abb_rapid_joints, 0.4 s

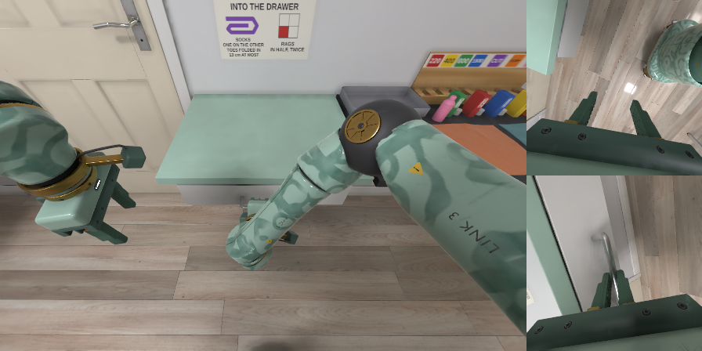R joints 111 -15 -142 97 -165 92 25, 549 -2 677, 78 -14 -61, -61 -1 -79, 12. L joints 116 68 -92 139 -122 109 -45, 408 255 865, 7 -1 -100, -98 -17 -7, 59. Torso joints 164. Base. Head 0 49. Camera 229 0 1191, 66 0 -75, 0 -100 0
T_ROB_R: MoveAbsJ [111.2,-15.3,-142.3,97.2,-164.6,91.6,25.3], vmax, fine, tool0;
T_ROB_R: g_MoveTo 11.9;
T_ROB_L: MoveAbsJ [116.3,67.9,-91.8,138.7,-121.8,109.2,-44.6], vmax, fine, tool0;
T_ROB_L: g_MoveTo 59.5;
Set_torso [163.6];
Set_base [0.0,0.0,0.0];
Set_head [-0.1,48.7];

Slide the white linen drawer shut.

T_ROB_R: MoveAbsJ [110.9,-15.2,-143.7,92.8,-164.8,88.2,25.0], vmax, fine, tool0;
T_ROB_R: g_MoveTo 7.8;
T_ROB_L: MoveAbsJ [116.3,67.9,-91.8,138.7,-121.8,109.1,-44.6], vmax, fine, tool0;
Set_base [-0.1,0.0,0.0];
